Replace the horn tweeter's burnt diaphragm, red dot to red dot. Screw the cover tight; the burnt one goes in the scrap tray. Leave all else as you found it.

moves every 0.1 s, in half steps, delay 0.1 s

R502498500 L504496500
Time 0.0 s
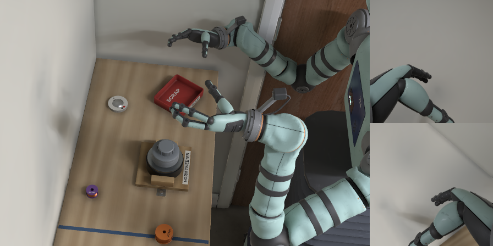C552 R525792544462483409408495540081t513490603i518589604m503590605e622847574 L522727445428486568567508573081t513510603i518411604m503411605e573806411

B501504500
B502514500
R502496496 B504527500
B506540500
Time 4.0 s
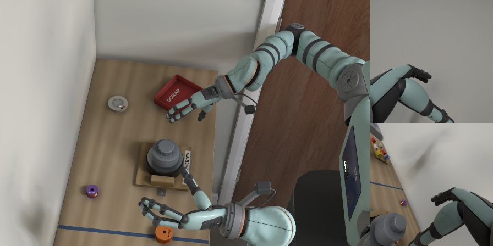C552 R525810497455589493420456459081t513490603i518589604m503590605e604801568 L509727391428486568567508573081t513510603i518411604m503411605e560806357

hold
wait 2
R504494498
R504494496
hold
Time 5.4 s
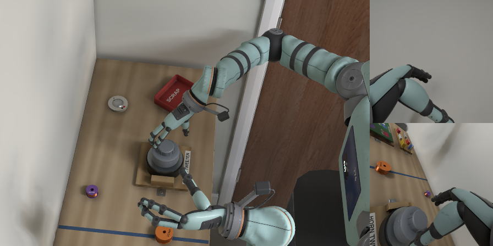C552 R516828491493600499414494449081t513490603i518589604m503590605e588799559 L509727391428486568567508574081t513510603i518411604m503411605e560806357

R500550500
R504526502500500500500
hold
hold
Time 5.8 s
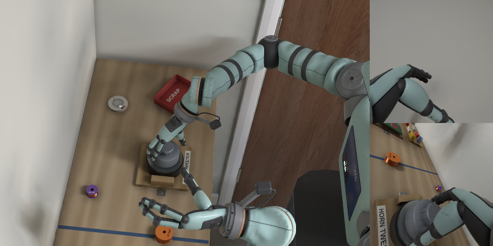C552 R515837491500600500415500447081t513490603i518589604m503590605e586802556 L509727391428486568567508573081t513510603i518411604m503411605e560806357

hold
hold
R496504500t500502501i500498501m500497500
R490512500t500505501i500495501m500495500
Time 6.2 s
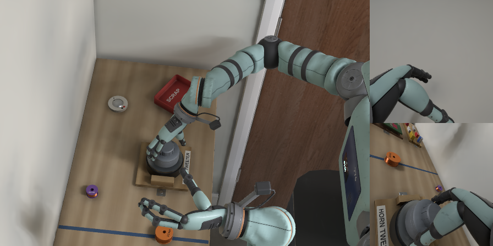C552 R515838491500600500415500447081t513490603i518589604m503590605e586803556 L509727391428486568567508573081t513510603i518411604m503411605e560806357

R494508500m500495500
Rt500506500i500495500m500495500
Rt500506500i500495500m500495500
Rt500501500i500495500m500495500
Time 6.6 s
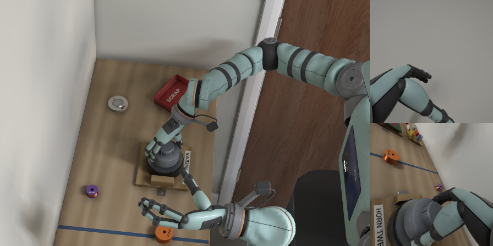C552 R513840491500600500415500447075t513496604i518582605m503583605e586804555 L509727391428486568567508573081t513510603i518411604m503411605e560806357

Ri500495500m500495500
Ri500500501m500495500
Rt500511501i500495501m500498500
Rt501528500i500485501m500494500
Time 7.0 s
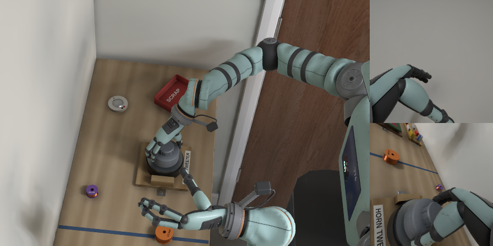C552 R513840491500600500415500447072t513495604i518581606m503579605e586804555 L509727391428486568567508573081t513510603i518411604m503411605e560806357

Rt502543495i499474498m500488499
Rt502545493i499471498m500486499
Ri499471497m500485498
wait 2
Rt503544492
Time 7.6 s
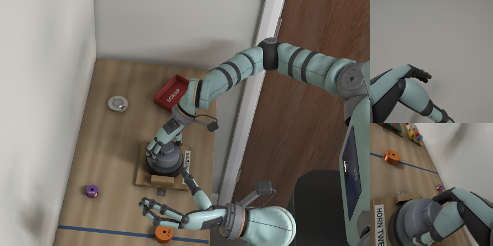C552 R514840491500600500415500447067t513499605i519579606m503579605e586804555 L509727391428486568567508573081t513510603i518411604m503411605e560806357

R500496500500488500500
R500496500500472500500
R500496500500456500500
R500496500500444500500
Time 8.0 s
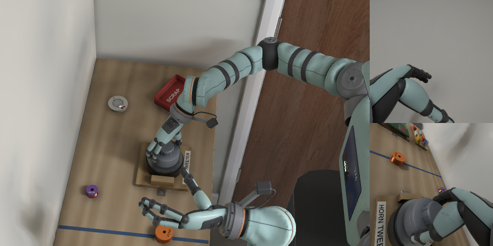C552 R514840492500600500423500436066t517500605i517579605m502579605e586803555 L509727391428486568567508573081t513510603i518411604m503411605e560806357

R502496498500438500500t496543492i500470497m502485499e484506482
R502496498500440502500
R502496498498462502500t495543492
R500496498500486500500
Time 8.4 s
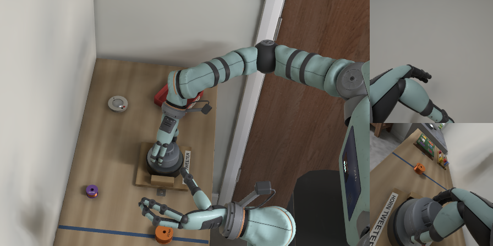C552 R514840491500600500456500410067t516500605i519579605m503579605e583804552 L509727391428486568567508573081t513510603i518411604m503411605e560806357

hold
hold
Rt498533497i498478500m501489500
R498496496t499511501i499493501m500496500
R498498494t500499500i500501500m500501500
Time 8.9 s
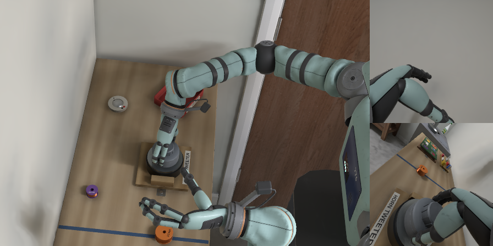C552 R514840491500600500458500409067t514499604i519579605m503579605e582804552 L509727391428486568567508573081t513510603i518411604m503411605e560806357

R492498490
R466498490500506500500t500500501i500503500m500503500
R442496487500512500500t499501501i500503500m500503500
R438496469500516500500t499502501i500506500m500506500
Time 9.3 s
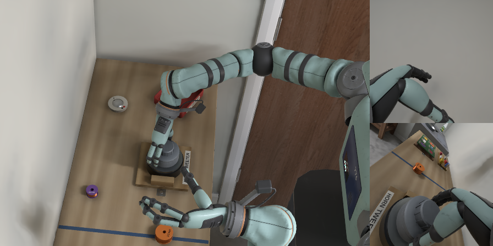C552 R508840491500600500455500410080t514488603i519581606m503581605e580804549 L509727391428486568567508573081t513510603i518411604m503411605e560806357

R449496449500516502500t501502501i499508499m500508500
R469496436500516502500t505504502m500507500
R493494434500518502500t508505502
R521494442500518502500t511504502
